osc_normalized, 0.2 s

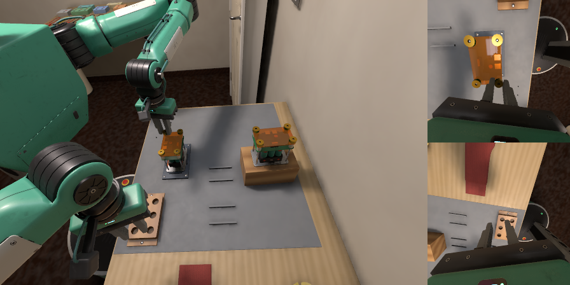R 487 -199 174, 1 0 -100, -83 -56 -1, 28. L 401 131 118, 1 0 -100, -100 -4 -1, 19. Base. Camera 707 -286 592, -21 63 -75, 97 24 -7

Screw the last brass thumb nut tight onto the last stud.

[0.000, 0.000, 0.000, 0.000, 0.000, 0.000, 0.50, 0.000, 0.000, 0.000, 0.009, 0.001, -0.654, 1.00, 0.000, 0.000, 0.000]
